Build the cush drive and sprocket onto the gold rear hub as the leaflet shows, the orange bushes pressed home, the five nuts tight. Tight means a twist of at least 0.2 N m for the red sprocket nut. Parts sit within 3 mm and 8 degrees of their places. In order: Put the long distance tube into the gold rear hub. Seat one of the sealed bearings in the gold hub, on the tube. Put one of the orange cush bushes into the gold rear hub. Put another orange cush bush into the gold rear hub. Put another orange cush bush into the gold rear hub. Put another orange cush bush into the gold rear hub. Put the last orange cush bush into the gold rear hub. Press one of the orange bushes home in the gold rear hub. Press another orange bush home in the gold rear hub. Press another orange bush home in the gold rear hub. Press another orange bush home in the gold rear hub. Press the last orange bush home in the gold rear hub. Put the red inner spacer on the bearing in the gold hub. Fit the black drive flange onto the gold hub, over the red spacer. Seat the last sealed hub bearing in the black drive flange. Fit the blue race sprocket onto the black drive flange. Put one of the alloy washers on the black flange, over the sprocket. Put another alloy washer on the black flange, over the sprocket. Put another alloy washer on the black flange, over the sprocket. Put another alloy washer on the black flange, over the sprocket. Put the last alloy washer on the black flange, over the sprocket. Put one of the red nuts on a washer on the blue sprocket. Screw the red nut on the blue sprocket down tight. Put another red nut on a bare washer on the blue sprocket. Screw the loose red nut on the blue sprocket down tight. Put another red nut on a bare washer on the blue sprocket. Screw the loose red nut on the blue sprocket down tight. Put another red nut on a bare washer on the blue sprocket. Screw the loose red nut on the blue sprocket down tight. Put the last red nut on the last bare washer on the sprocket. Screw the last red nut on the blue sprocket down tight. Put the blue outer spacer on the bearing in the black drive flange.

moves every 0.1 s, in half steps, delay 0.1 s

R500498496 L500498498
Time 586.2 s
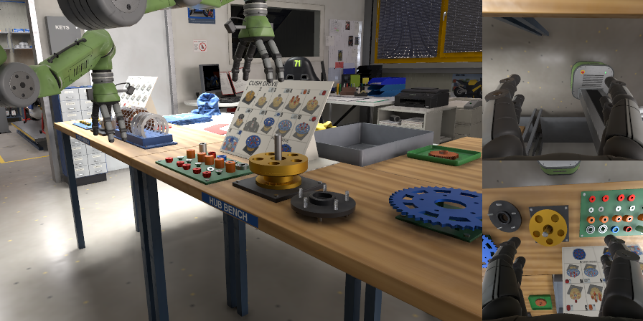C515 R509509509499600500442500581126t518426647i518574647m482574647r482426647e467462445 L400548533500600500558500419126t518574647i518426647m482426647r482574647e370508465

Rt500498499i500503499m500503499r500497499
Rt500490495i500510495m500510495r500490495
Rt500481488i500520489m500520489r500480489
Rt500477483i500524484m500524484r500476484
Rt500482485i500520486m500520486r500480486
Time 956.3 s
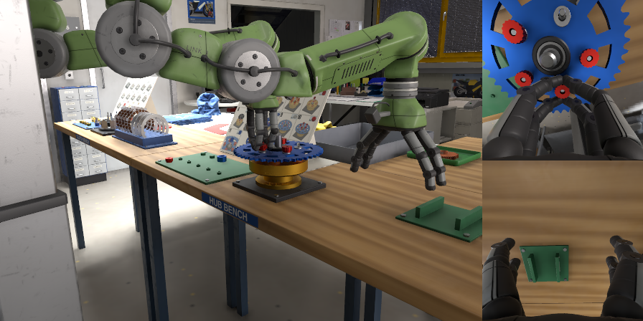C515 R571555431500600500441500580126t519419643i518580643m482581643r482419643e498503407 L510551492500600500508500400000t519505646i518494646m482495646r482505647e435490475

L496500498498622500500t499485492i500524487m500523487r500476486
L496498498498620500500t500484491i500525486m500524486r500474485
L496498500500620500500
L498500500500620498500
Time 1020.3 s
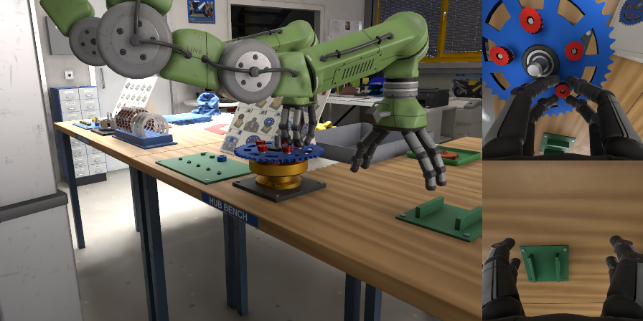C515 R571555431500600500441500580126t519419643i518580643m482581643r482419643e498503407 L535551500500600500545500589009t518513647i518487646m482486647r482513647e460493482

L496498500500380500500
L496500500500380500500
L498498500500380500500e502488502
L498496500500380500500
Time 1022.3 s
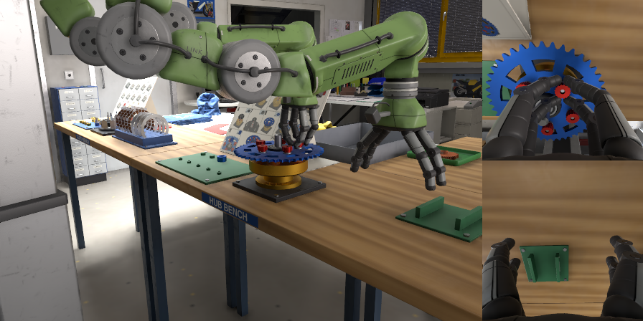C515 R571555431500600500441500580126t519419643i518580643m482581643r482419643e498503407 L535551500500600500566500425000t518507647i518492647m482492647r482508647e460479482

Lt500495498i500506498m500507497r500494498e496548498
Lt500488494i500516492m500517491r500484492e496548498
Lt500482491i500524487m500525486r500476487
Lt500481490i500525486m500526485r500475486
L496498498500510498500
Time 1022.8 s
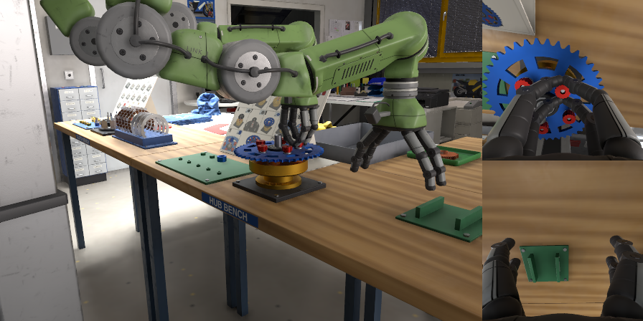C515 R571555431500600500441500580126t519419643i518580643m482581643r482419643e498503407 L535551500500600500568500426000t519504646i518494646m482495646r482505646e460479482

L496498498500550498500m500525486
L496498500500594500500
L496498500500616500500
L496498498500620500500
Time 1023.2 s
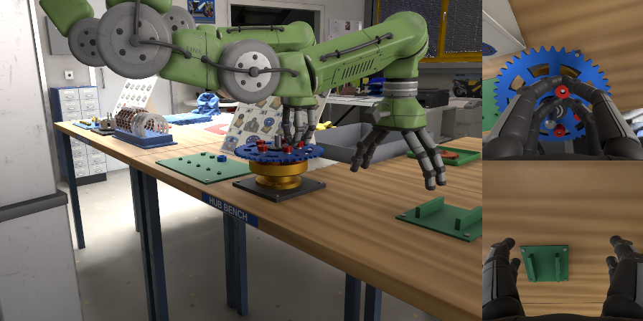C515 R571555431500600500441500580126t519419643i518580643m482581643r482419643e498503407 L535551500500600500516500401000t519504646i518494646m482495646r482505646e459482482

L496498498500620500500
L496498500500620500500
L496498500500620500500
L496498500500620500500
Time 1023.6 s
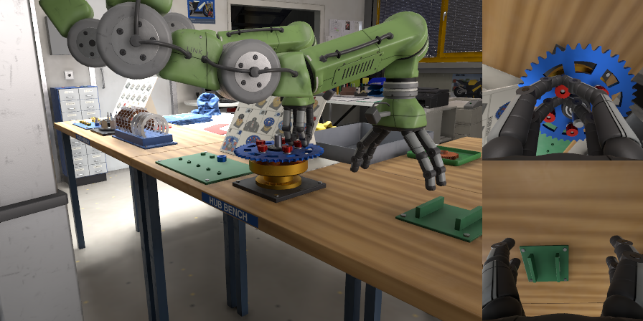C515 R571555431500600500441500580126t519419643i518580643m482581643r482419643e498503407 L535551500500600500433500426000t519504646i518494646m482495646r482505646e459485482

L496498500500620500500
L496498500500620500500
L496498498498620500500
L496498498498622500500
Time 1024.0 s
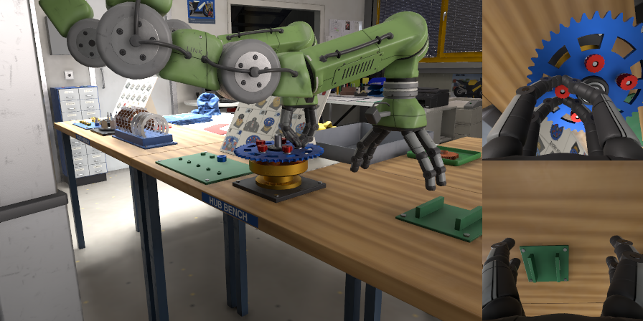C515 R571555431500600500441500580126t519419643i518580643m482581643r482419643e498503407 L535551500500600499400500506000t519504646i518494646m482495646r482505646e459488482

L496498500500622500500
L496498498500620500500
L496498498500618500500
L496498500500620500500
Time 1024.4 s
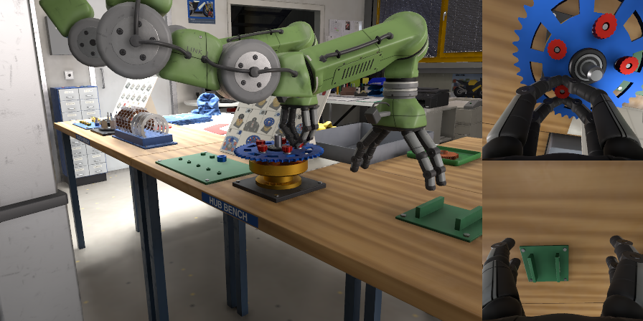C515 R571555431500600500441500580126t519419643i518580643m482581643r482419643e498503407 L535551500499600500443500582000t519504646i518494646m482495646r482506646e460491482

L496498500500620500500
L496498498500620500500
L496498500500620500500
L496498500500620500500
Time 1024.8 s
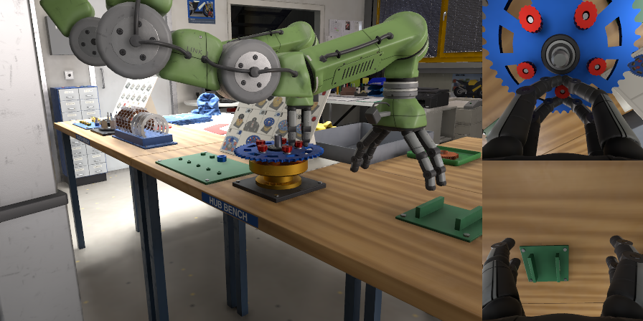C515 R571555431500600500441500580126t519419643i518580643m482581643r482419643e498503407 L535552500499600500529500596000t519504646i518494646m482496646r482506646e460494482

L496498500500620498500
L496498500500620498500
L496498500500620500500
L496498500500620500500
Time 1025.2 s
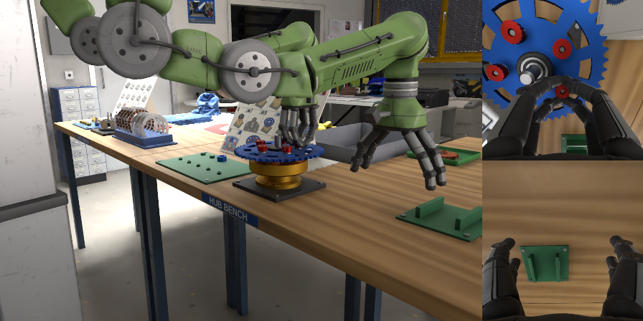C515 R571555431500600500441500581126t519419643i518580643m482581643r482419643e498503407 L535552500500600500593500538000t519504646i518494646m482496646r482506646e460497482

L496498500500620500500
L496498500500612500500t499484491m500524486r500476486
L496498500500570500500t499489494i500517491m500517491r500483491
L496498500500526500500t500500498i500504497m500503497r500496497
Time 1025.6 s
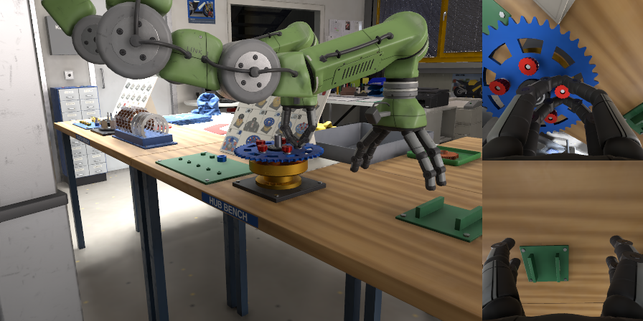C515 R571555431500600500441500580126t519419643i518580643m482581643r482419643e498503407 L535552500500600500594500465000t519504646i518494646m482496646r482506646e460499482

Lt500508500i500494500m500493500r500506500
Lt500508500i500493500m500492500r500507500
Li500494501
hold
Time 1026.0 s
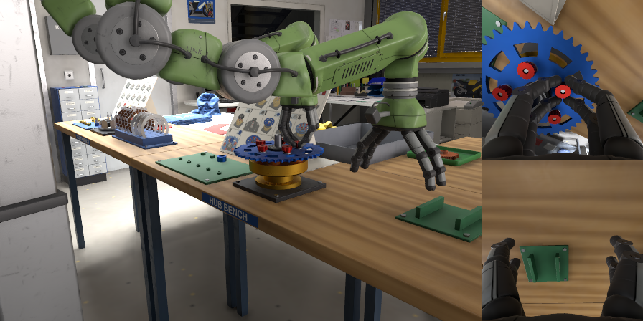C515 R571555431500600500441500580126t519419643i518580643m482581643r482419643e498503407 L535551500500600500593500463008t519512646i518488646m482490646r482512646e460499482

Lm500496501
Lm500495501
hold
Lm500495501
Lm500494501
Lm500494502
L494498500500492498500
L494496500500452498500m500494502
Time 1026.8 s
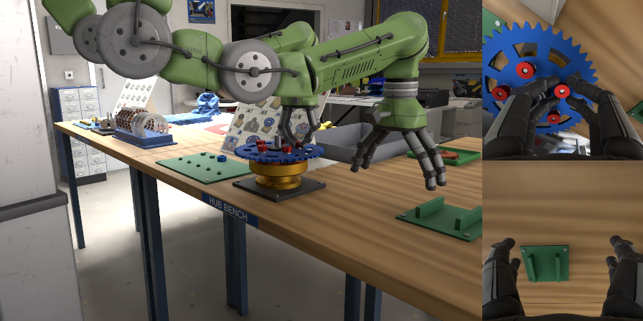C515 R572555431500600500441500581126t519419643i518580643m482581643r482419643e498503407 L535551500500600501593501464009t519513646i518487647m482488646r482513646e460499482

L494492500500408500500
L496492500500386500500
L498496500500382500500m500502499
L498498500500382500500m500503499
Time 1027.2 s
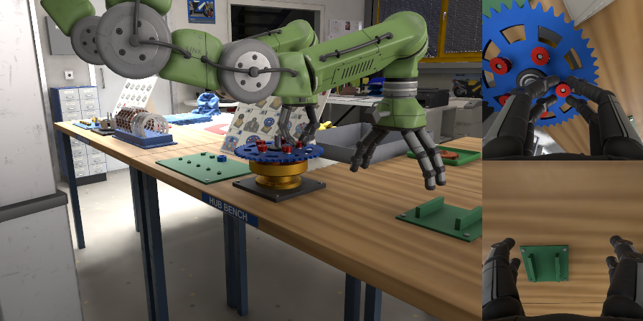C515 R571555431500600500441500580126t519419643i518580643m482581643r482419643e498503407 L535551500499600500595500530009t519513646i518487647m482483648r482513646e460496482

L498500498500382500500
L496500498500380500500
L496496500500380498500m500501500
L496496500502382500500m500501500
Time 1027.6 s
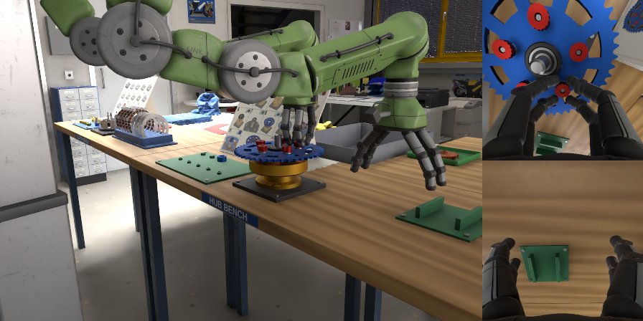C515 R571555431500600500441500580126t519419643i518580643m482581643r482419643e498503407 L535551500499600500537500593009t519513646i518487647m482486647r482513646e460492482

L496498500500384500500e502488502
L498498500500382500500
L496500500500382500500
L498498500500380500500
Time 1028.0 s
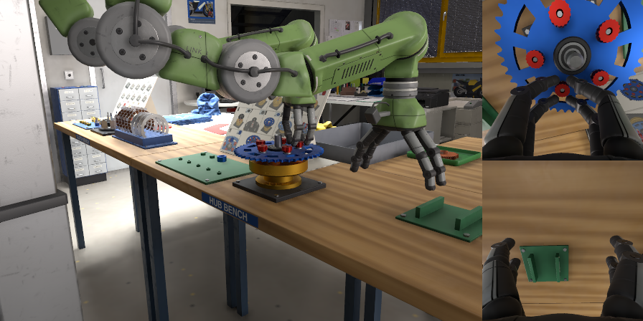C515 R571555431500600500441500580126t519419643i518580643m482581643r482419643e498503407 L535551500499600500452500588009t519513646i518487647m482487647r482513646e460489482

L496500500500380500500t500498500i500503500m500503500r500498500
L496500500500380498500t500496500i500505500m500505500r500496500
L496504500500390498500t500496500m500505500r500496500
L496502500500432500500t500496500i500505500m500506500r500496500
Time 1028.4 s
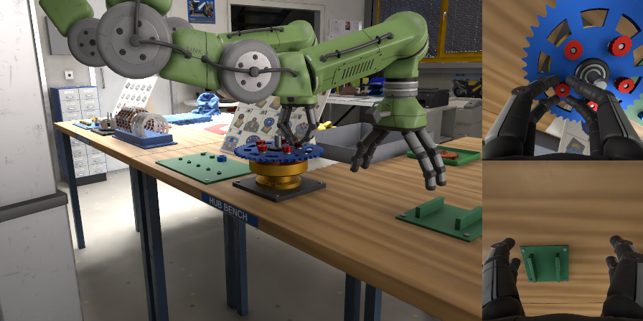C515 R571555431500600500441500580126t519419643i518580643m482581643r482419643e498503407 L535551500500600500402500518004t519510646i518490647m482490647r482511646e459486482

L496500500500476500500t500496500i500505500m500506500r500495500
L498500500500496500500t500496500
Lt499500500i500502499m500502499r500499500
L496498500t500493496i500512494m500512494r500490495
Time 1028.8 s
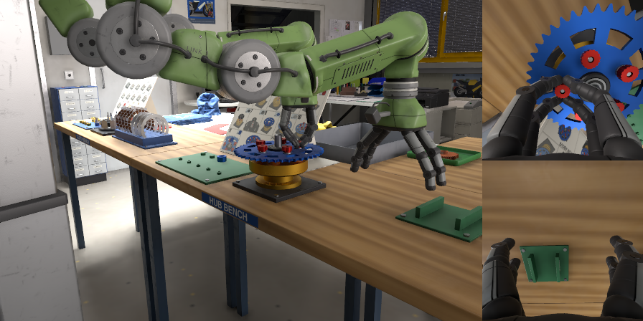C515 R571555431500600500441500581126t519419643i518580643m482581643r482419643e498503407 L535552500500600499400500498000t519507647i518493647m482494648r482508647e460485482

L496498500500510500500t500486493i500521489m500521489r500480490
L496498500500550500500t500478488i500532480m500532480r500469481
L496498500500592500500t500473483i500539471m500539471r500462473
L496498500500614498500t500471481i500542467m500541467r500459469
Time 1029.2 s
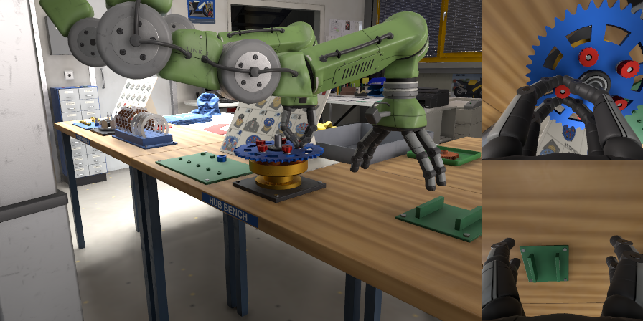C515 R571555431500600500441500580126t519419643i518580643m482581643r482419643e498503407 L535552500500600499403500523000t519504645i518495646m482496646r482506646e460486482

L496498500500618498500t500469477i500545461m500544461r500456463
L496498500500618500500t499466474i500548456m500547456r500453458
L496498500500618500500t499466472i500549453m500548453r500452455
L496498498500618500500t499466473
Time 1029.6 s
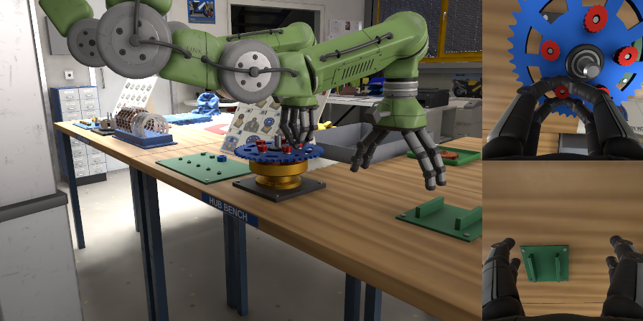C515 R571555431500600500441500580126t519419643i518580643m482581643r482419643e498503407 L535552500500600500455500589000t519503645i518494646m482497646r482506646e460490482

L496496498500616500500
L496496500500618500500
L496496500500620500500
L496498498500618500500t500468476i500548457m500546458r500454460
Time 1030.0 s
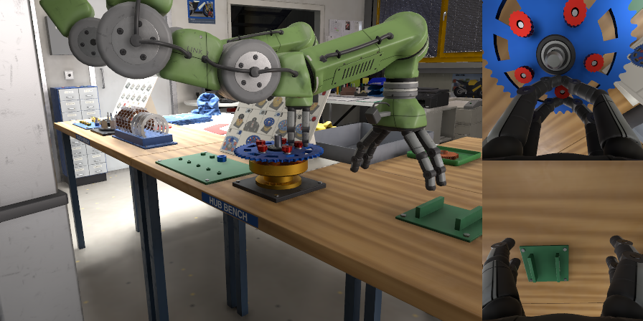C515 R571555431500600500441500580126t519419643i518580643m482581643r482419643e498503407 L535552500499600500540500592000t519503645i518494646m482497646r482506646e460493482

L496498498500618500500t500475483i500542467m500540467r500459469
L496498500500618498500t500473481i500545462m500541464r500458465
L496498500500618498500t499478485i500541469m500536471r500463472
L496498500500618500500t499475482i500545463m500540466r500459467
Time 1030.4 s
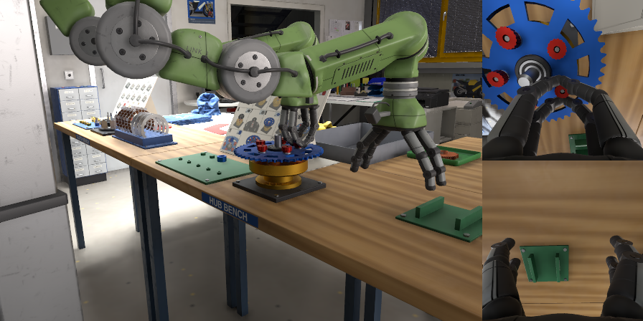C515 R571555431500600500441500581126t519419643i518580643m482581643r482419643e498503407 L535552500500600500596500528000t519501643i518493647m482498645r482506646e460496482

L496498502500610500500t499472479i500548457m500544460r500455461
L496498502500570500500t500469476i500551451m500545456r500453456
Lt500472479i500548457m500542461r500455461
Lt500469476i500551451m500545456r500452456
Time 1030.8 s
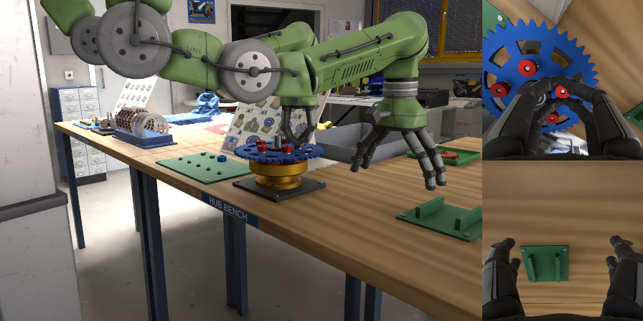C515 R571555431500600500441500580126t519419643i518580643m482581643r482419643e498503407 L535552500500600500594500465000t519500643i518493647m482499645r482506646e460497482

hold
Lt499470476i500551452r500452456
Lt499478485i500542467m500536471r500461470
Lt499496497i500518489m500512492r500484491
Lt500511503i500497499m500491501r500504500
Lt500512503i500494499m500489501r500506500
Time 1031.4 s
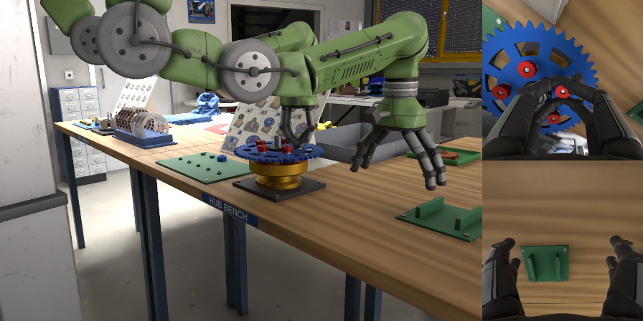C515 R571555431500600500441500580126t519419643i518580643m482581643r482419643e498503407 L535552500500600500594500465000t519504644i518493647m482496645r482508646e460497482

hold
Lm500494501
Lm500495501
L496496500m500495501
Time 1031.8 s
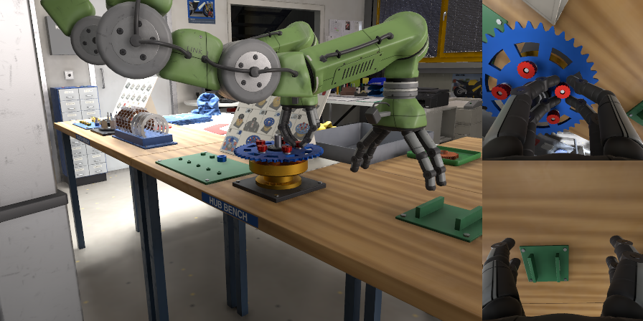C515 R572555431500600500441500580126t519419643i518580643m482581643r482419643e498503407 L535551500500600501594500465010t519513646i518487646m482490646r482513646e460497482

L496478500m500494501
L496460500500496498500t500503500i500497500m500491501r500503500
L498458500500474498500t500509500i500491500m500488501r500509500
L500470500500446500500t500509500i500490500m500492500r500510500
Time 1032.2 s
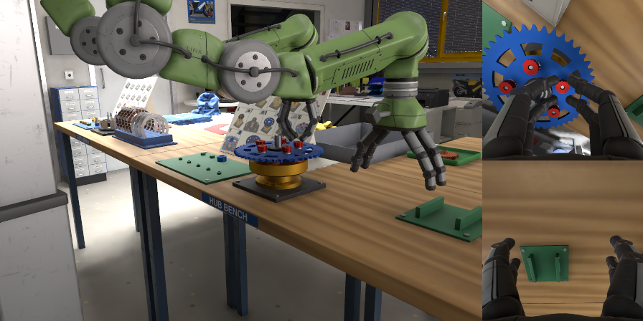C515 R571555431500600500441500580126t519419643i518580643m482581643r482419643e498503407 L535545500500600501596500473016t519516646i518484646m482481647r482516646e460495482

L504486500500418500500
L506500500500398500500
L504506500500388500500i500499500r500501500
L504506502500386500500
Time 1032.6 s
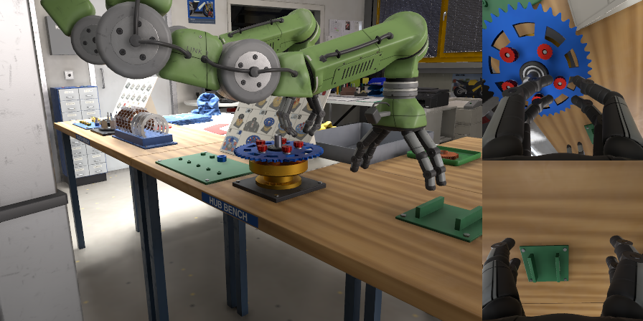C515 R571555431500600500441500580126t519419643i518580643m482581643r482419643e498503407 L536545500500600501590500543030t519523646i518477647m482477647r482523646e462490482

L504506502500388500500
L506506500500386498500
L504506500500390498500
L504506500500398500500
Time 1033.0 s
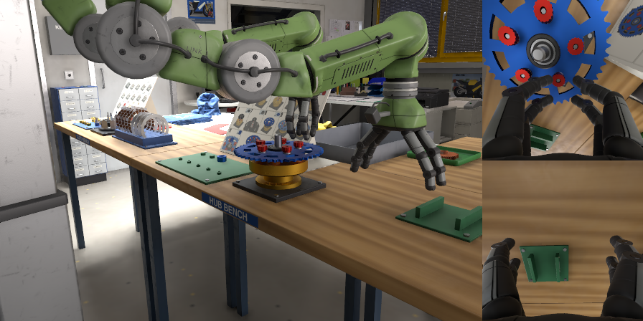C515 R571555431500600500441500580126t519419643i518580643m482581643r482419643e498503407 L538546501499600500529500596030t519523646i518477647m482477646r482523646e463486482

L502504502500422500500
L500502500500446500500
L498500500500472500500
L498498500
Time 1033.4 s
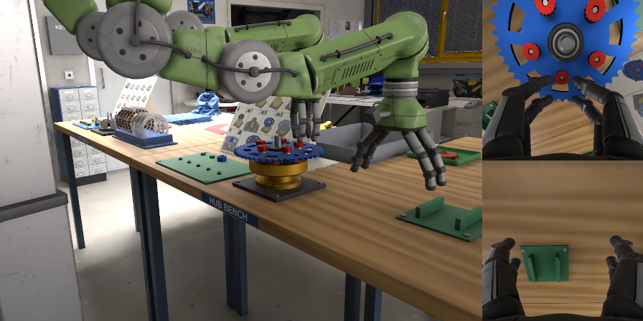C515 R571555431500600500441500580126t519419643i518580643m482581643r482419643e498503407 L539547501499600500486500599030t519523646i518477647m482477646r482523646e464483483

Le500532500
hold
hold
hold
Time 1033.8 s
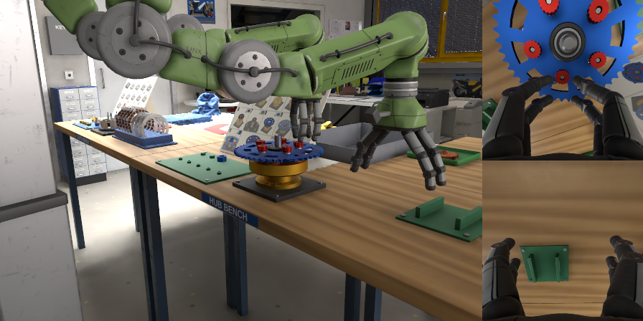C515 R571555431500600500441500580126t519419643i518580643m482581643r482419643e498503407 L539547501499600500486500599030t519523646i518477647m482477646r482523646e464485483

L496508498
L496518498t500498500i500503500m500503500r500498500
L496514500t500495500i500505500m500505500r500496500
Lr500496500
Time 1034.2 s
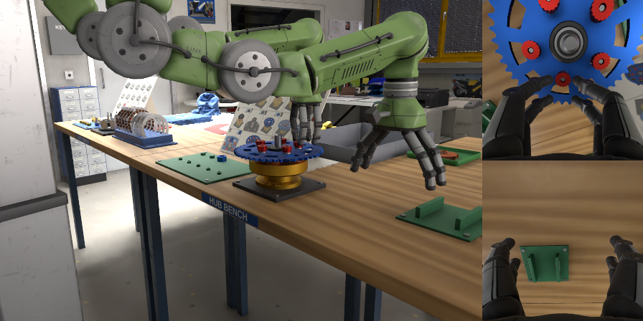C515 R571555431500600500441500580126t519419643i518580643m482581643r482419643e498503407 L539550501499600500486500599026t519521646i518479647m482479647r482522646e464486483

Lt500495500i500505500m500505500r500496500
Lt499500500i500500499m500505500r500496500
Lm500505500r500496500
Lt500501500m500505500r500496500
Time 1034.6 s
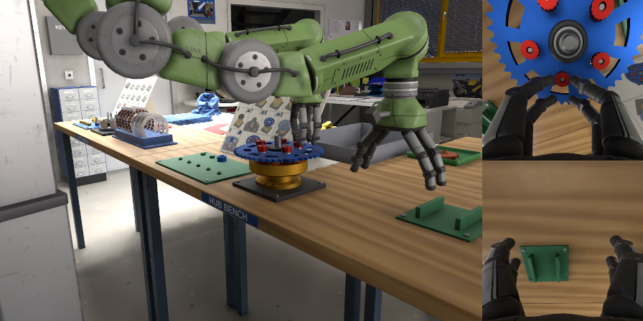C515 R571555431500600500441500580126t519419643i518580643m482581643r482419643e498503407 L539550501499600500486500599023t518519647i518480646m482484647r482517646e464486483

Lm500505500r500496500
Li500499500m500505500r500496500
Lm500505500r500496500
Lm500505500r500496500
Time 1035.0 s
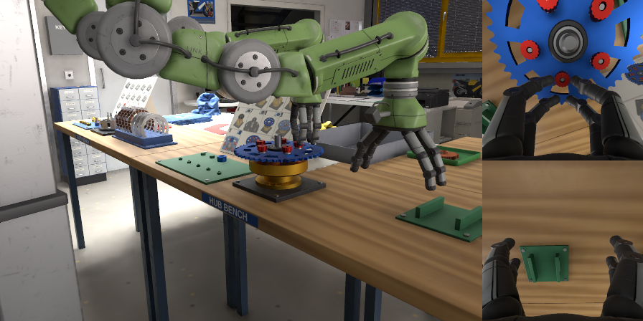C515 R571555431500600500441500580126t519419643i518580643m482581643r482419643e498503407 L539550501499600500486500599024t519519647i518479646m482490647r482513646e464486483

Lm500505500r500495500
Li500499501m500505500r500495500
Lr500495500
Lr500495500
